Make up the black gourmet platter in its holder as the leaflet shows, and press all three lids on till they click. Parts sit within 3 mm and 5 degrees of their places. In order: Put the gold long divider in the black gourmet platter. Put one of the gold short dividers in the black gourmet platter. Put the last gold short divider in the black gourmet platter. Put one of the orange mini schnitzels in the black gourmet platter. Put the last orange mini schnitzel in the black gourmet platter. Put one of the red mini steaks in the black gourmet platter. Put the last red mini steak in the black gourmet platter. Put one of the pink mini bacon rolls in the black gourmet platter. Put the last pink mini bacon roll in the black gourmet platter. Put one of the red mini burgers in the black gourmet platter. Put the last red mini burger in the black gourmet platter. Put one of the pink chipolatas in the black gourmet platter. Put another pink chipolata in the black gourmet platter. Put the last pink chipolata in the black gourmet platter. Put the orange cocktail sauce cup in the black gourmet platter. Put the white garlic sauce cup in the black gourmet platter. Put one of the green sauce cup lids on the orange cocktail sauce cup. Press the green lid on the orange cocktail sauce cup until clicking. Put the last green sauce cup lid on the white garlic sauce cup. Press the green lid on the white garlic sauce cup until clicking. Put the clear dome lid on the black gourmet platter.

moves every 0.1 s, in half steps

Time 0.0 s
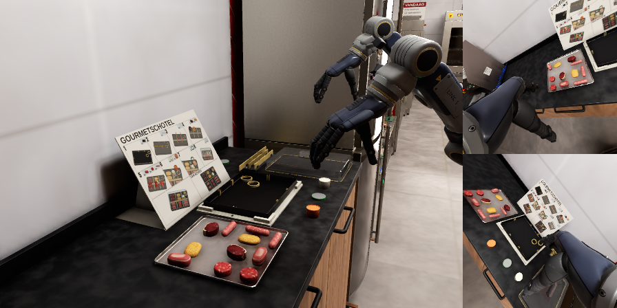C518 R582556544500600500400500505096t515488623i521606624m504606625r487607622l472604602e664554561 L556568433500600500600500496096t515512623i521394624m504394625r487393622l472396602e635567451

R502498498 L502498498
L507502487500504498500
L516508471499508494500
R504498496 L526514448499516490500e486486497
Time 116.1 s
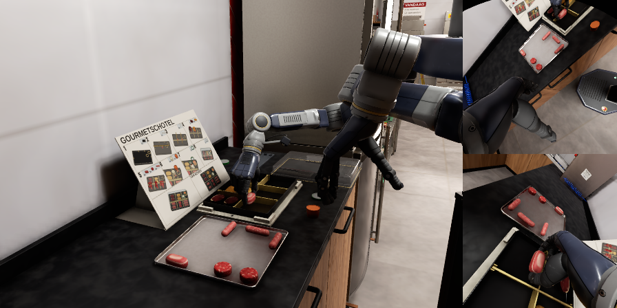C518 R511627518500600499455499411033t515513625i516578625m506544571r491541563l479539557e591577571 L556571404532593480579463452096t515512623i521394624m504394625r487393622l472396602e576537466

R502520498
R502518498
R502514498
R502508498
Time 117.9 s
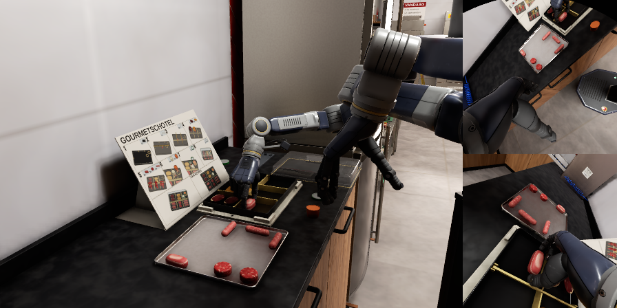C518 R510630518500600499455500411042t515508625i515585625m506543573r491541565l479539559e591578571 L556571404532593480579463452096t515512623i521394624m504394625r487393622l472396602e576537466

R499460494502512500500r500500501l500500501
R490466479502522500500m500500501
R474482456500532500500e474488498
R460494435500542500500
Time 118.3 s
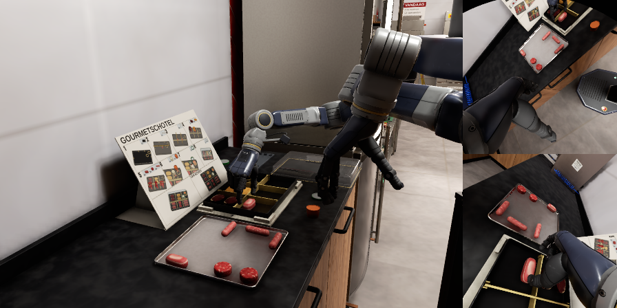C518 R507623513500600500441500419042t515508625i516585625m506543574r491541566l479539559e588575572 L556571404532593480579463452096t515512623i521394624m504394625r487393622l472396602e576537466

R451500420502554500500
R444500409502560502500
R442498405500560502500
R442496405500562502500
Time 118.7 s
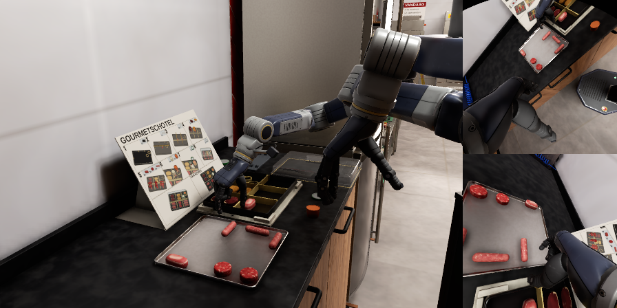C518 R496624497501600501416501446042t515508625i516585625m506543574r491541566l479539560e571576564 L556571404532593480579463452096t515512623i521394624m504394625r487393622l472396602e576537466

R442498407500562504500
R442500407500562504500e403512398
R442500407502562502500e403498382
R442498407502562500500e414490369
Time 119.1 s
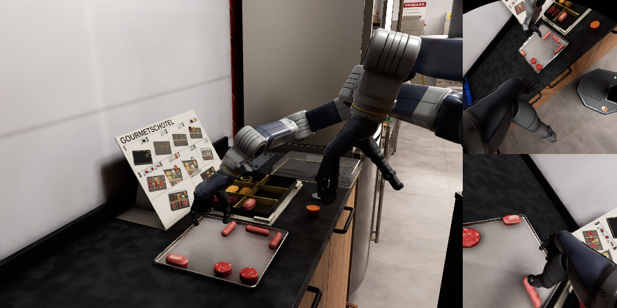C518 R481624474500600500400500496042t515508625i516585625m506543574r491541566l479539560e549578542 L556571404532593480579463452096t515512623i521394624m504394625r487393622l472396602e576537466

R442500409502560502500e427482358
R449500416502556502500e446478360
R458498427500548502500e463474369
R469498444500536502500
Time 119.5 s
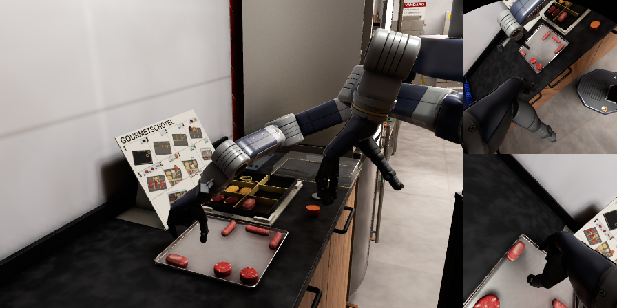C518 R469624456501600501407500537042t515508625i516585625m506543574r491541566l479539560e537573513 L556571403532593480579463452096t515512623i521394624m504394625r487393622l472396602e576537466

R481498466500524502500
R490498483500514500500
R497498494500506500500
hold
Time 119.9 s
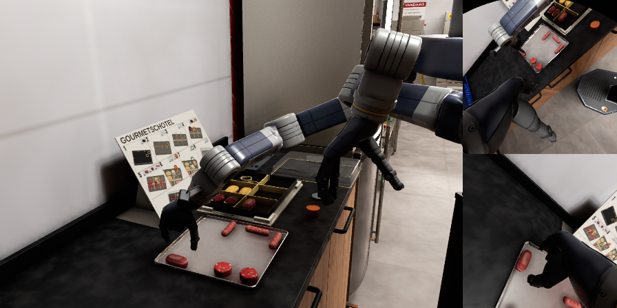C518 R465623451501600501413500548042t515508625i516585625m506543574r491541566l479539560e535571502 L556571403532593481579463452096t515512623i521394624m504394625r487393622l472396602e576537466

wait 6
R502500502
hold
hold
hold
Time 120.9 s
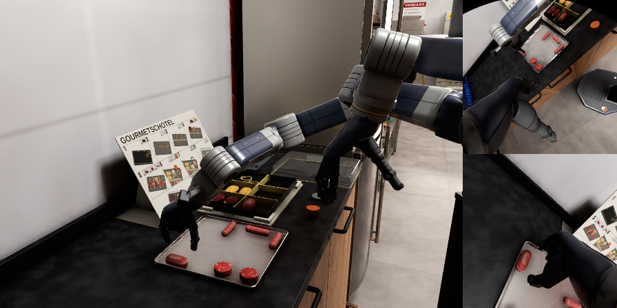C518 R465624451500600501413500548042t515508625i516585625m506543574r491541566l479539560e536571502 L556571404532593481579463452096t515512623i521394624m504394625r487393622l472396602e576537466

R497510488t500498500i500503500
R490524477500502502500
R492530479
R495532486
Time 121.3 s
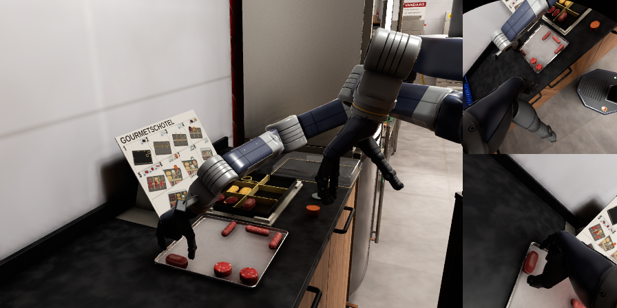C518 R464628448500600501413500549044t515506625i515588625m506543574r491541566l479539560e536571496 L556571403532593481579463452096t515512623i521394624m504394625r487393622l472396602e576537466

R499530494
R502524498
R502512502
hold
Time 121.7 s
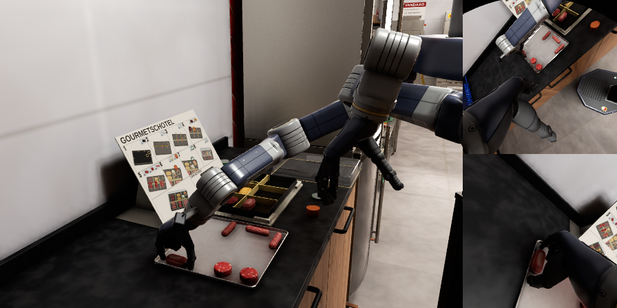C518 R463634447500600501413499549045t515506625i515588625m506543574r491541566l479539560e537573494 L556571403532593481579463452096t515512623i521394624m504394625r487393622l472396602e576537466

hold
hold
Rt500504500i500494500
hold
Ri500494500
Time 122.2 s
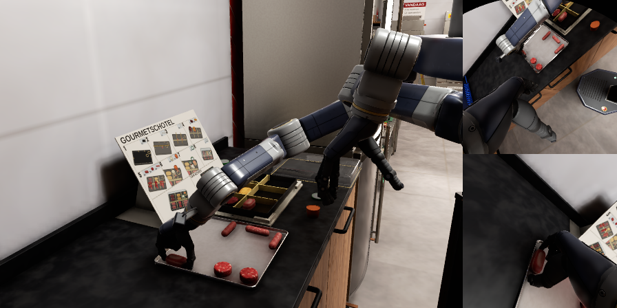C518 R463634447500600501413499549039t515509625i516582625m506543574r491541566l479539560e537573494 L556571403532593481579463452096t515512623i521394624m504394625r487393622l472396602e576537466

Rt500503500i500495500
Rt500503500i500495500
Rt500503500i500495500
Rt500501500i500498500
Rm500500498r499500498l500500498
R502492500t500503500i500497500m500500497
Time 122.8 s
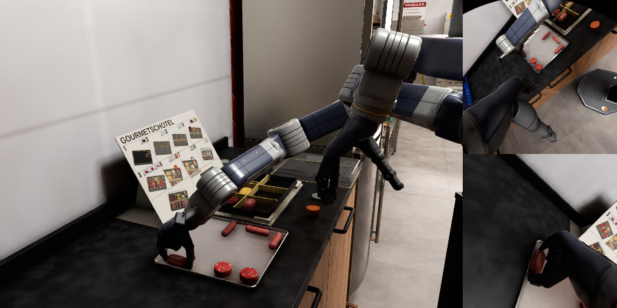C518 R463634447500600501413499549036t515510625i515579625m506544574r490541565l479539559e537573494 L556571403532593481579463452096t515512623i521394624m504394625r487393622l472396602e576537466

R502480500r500500498
R504466502498498500500r500500498l500500499
R504456504498494500500t500503500i500497500m500500499
R511462513500486500500t500503500i500497500
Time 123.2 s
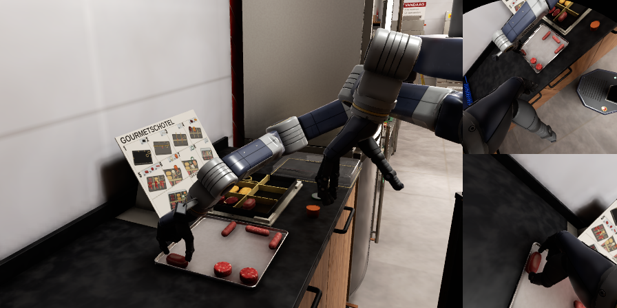C518 R463629447500600500412500548032t515513625i515576625m506543571r490540563l478539557e536572497 L556571403532593481579463452096t515512623i521394624m504394625r487393622l472396602e576537466

R527478528500476500500i500497500l501500499e496506567
R544492548500466500500t500505500i500495500m500500504r500500504l501500503e509520604
R538496543500472500500t500505500i500495500
R518500519t500505500i500495500r500500503l500500502
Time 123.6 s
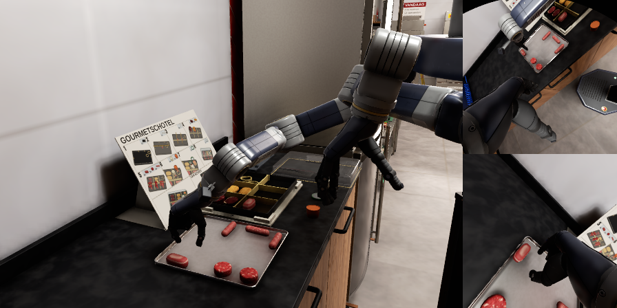C518 R470624455499600500404499528024t515518625i515571625m506543574r490540566l479539559e538575515 L556571404532593481579463452096t515512623i521394624m504394625r487393622l472396602e576537466

Rt500505500i500495500
R502500496t500505500i500495500
Rt500506500i500495500
Rt500506500i500495500
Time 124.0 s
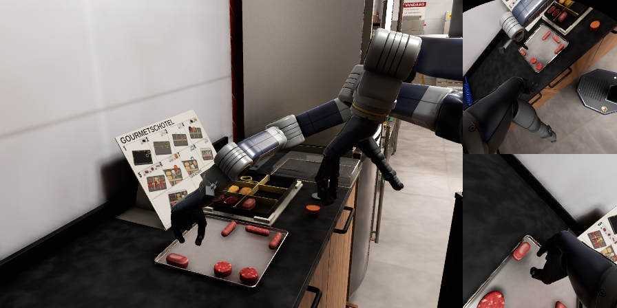C518 R470625455499600500404499528015t515524625i516565626m506543574r490540566l479539560e538575516 L556571403532593481579463452096t515512623i521394624m504394625r487393622l472396602e576537466

R502498502500498500500t500506500i500495500
Rt500506500i500495500
R502498500500500500500t499506500i500494500
Rt500506500i501494500
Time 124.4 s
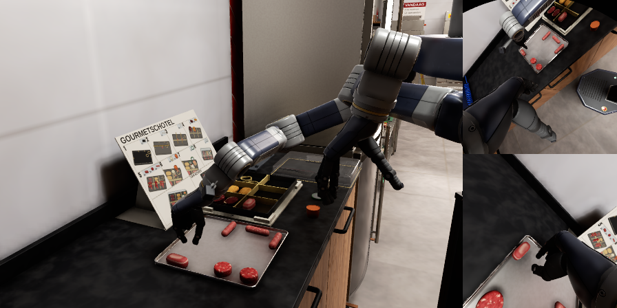C518 R470624456500600500404500527005t515532625i516559626m506544574r490540566l479539560e538575516 L556571404532593481579463452096t515512623i521394624m504394625r487393622l472396602e576537466

Rt500506500i501494500
R502496500t500496500i499507500
R502490500t500486499i499518499
R502484500t500477499i499525499
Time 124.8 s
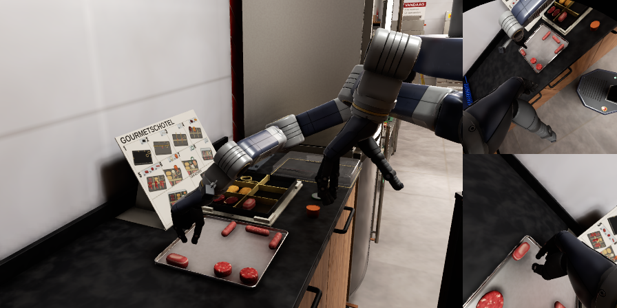C518 R470624455500600500404500527008t515530625i516562626m506544575r490540566l479539560e538575516 L556571404532593481579463452096t515512623i521394624m504394625r487393622l472396602e576537466

R502484500t500476500i500526500
R502486500t500483500
Ri500508500
hold
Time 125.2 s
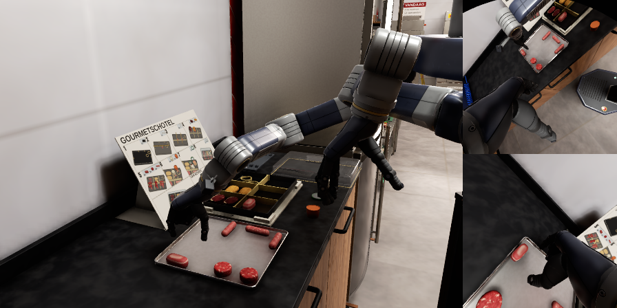C518 R470621455500600500404500527043t515507625i515587626m506544575r490540566l479539560e538574516 L556571404532593481579463452096t515512623i521394624m504394625r487393622l472396602e576537466

hold
hold
hold
R500500496500504500500
R495502492500512500500
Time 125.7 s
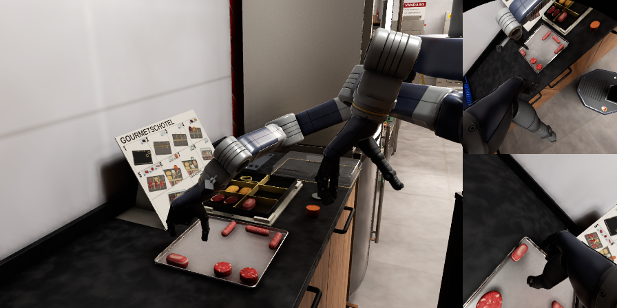C518 R470621455500600500404500527046t515505624i515588626m506544575r490540566l479539560e537574515 L556571404532593481579463452096t515512623i521394624m504394625r487393622l472396602e576537466

R491504487500518500500
R489506485500522500500
R489506485500522500500
R491506489500520500500
